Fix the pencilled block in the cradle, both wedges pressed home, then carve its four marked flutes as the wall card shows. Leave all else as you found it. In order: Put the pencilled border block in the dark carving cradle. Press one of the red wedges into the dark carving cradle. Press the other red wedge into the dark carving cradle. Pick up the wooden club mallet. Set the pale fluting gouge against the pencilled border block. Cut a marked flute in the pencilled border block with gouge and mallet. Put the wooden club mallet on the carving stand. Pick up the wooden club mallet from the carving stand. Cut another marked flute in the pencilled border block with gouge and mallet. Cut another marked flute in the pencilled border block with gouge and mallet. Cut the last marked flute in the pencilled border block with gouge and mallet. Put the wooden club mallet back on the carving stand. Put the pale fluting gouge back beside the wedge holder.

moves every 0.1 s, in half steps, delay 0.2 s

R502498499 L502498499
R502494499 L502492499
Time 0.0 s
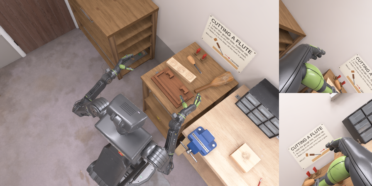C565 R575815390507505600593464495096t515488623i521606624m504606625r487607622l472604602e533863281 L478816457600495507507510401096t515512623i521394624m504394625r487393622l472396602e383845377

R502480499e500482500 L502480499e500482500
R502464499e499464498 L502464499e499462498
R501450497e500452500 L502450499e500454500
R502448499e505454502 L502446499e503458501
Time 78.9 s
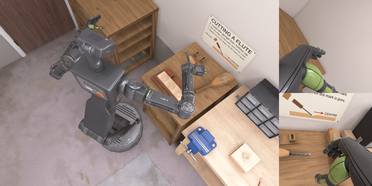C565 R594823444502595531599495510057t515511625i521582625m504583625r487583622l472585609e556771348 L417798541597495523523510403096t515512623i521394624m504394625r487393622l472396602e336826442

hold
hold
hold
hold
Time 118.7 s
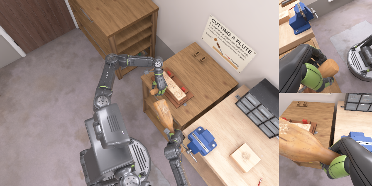C565 R533803327461582541586517549000t515544621i521550625m505541620r489544618l473550608e552780223 L518825402469595489446492584033t515477624i520429625m504430625r487433621l472433609e448778433

R451540531497486504500 L503502496502500499500
R451542531496486505500
R453540530496486505500
R455536526497488504500
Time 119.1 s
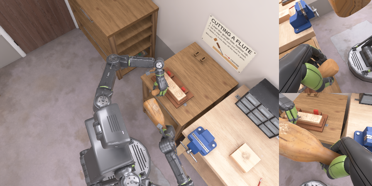C565 R523813334454583533580522557000t515544621i521550625m505541620r489544618l473550608e555787234 L520827402469594489445492583033t515477624i520429625m504430625r487433621l472433609e450779433

R462530523499490503500
R472520515501492502500
R481510508502494504500
R491502500
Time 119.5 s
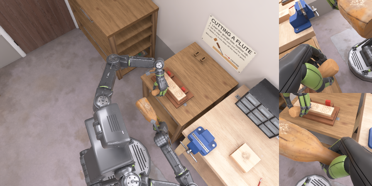C565 R513822340450583524574526562000t515544621i521550625m505541620r489544618l473550608e555793246 L520827402469595489445492583033t515477624i520429625m504430625r487433621l472433609e450779433

hold
hold
hold
hold
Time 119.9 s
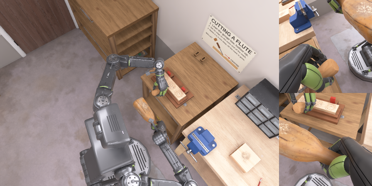C565 R511824341449583522572527564000t515544621i521550625m505541620r489544618l473550608e555794248 L520827402469595489445492583033t515477624i520429625m504430625r487433621l472433609e450779433

hold
L500496496
hold
R500494496
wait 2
R503498501504504503500e498494501 L498500496
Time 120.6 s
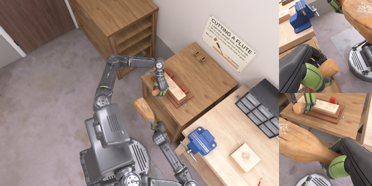C565 R511824341449583522572527564000t515544621i521550625m505541620r489544618l473550608e555794248 L520826402469595489445492583033t515477624i520429625m504430625r487433621l472433609e450779433

R507502505504506503500e496498502 L498504496
R515506510504510500500 L495510496t503459483r501507498
R517512511504512500500 L495512496
R521516514504514498500 L495510496
